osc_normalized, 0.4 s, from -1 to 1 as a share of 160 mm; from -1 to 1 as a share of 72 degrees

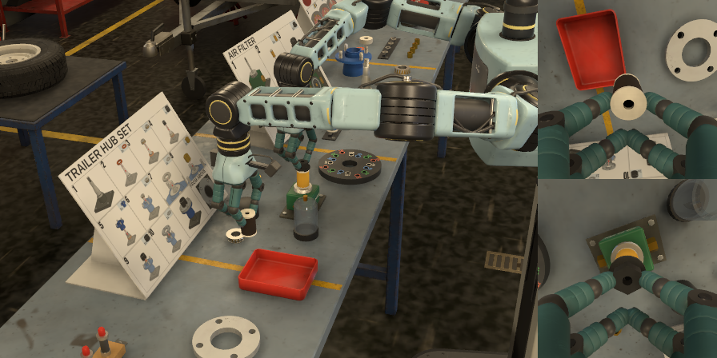R 506 -27 126, 0 0 -100, 51 86 0, 17, tips 18 -16 130, 19 17 130, -19 5 126, -19 -5 126. L 578 313 191, 0 0 -100, 36 93 0, 22, tips 18 20 131, 19 -19 130, -19 -5 125, -19 5 125. Base. Camera 340 1418 904, 14 -86 -50, -99 -14 -4

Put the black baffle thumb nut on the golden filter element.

[-0.095, -0.033, -0.001, -0.002, 0.002, -0.697, 0.96, 0.000, 0.000, 0.000, 0.000, 0.000, 0.000, 0.000, 0.000, 0.000, 0.000, 0.000, 0.000, 0.000, -0.002, 0.000, 0.000, 0.000, 0.000, 0.87, 0.000, 0.000, 0.000, 0.000, 0.000, 0.006, 0.000, 0.000, 0.000, 0.000, 0.000, 0.000, 0.000, 0.000, 0.000]
